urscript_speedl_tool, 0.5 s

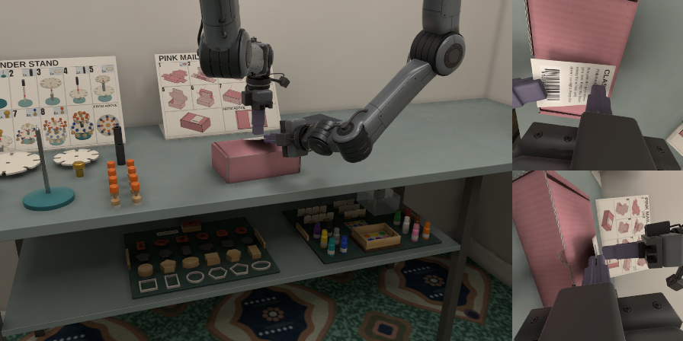R 42 414 1250, -60 26 76, -10 -96 25, 0. L 8 416 1330, 0 100 0, -37 0 93, 0. Base. Camera 522, 0 38 93, 100 -1 0

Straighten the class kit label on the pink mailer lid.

speedl(in_tool([0.002, -0.016, -0.002, 0.00, 0.00, 0.00]), a=5) # right
rq_move(254) # right
speedl(in_tool([0.000, 0.000, 0.051, 0.00, 0.00, 0.00]), a=5) # left
rq_move(254) # left
set_base([0.000, 0.000, 0.000])
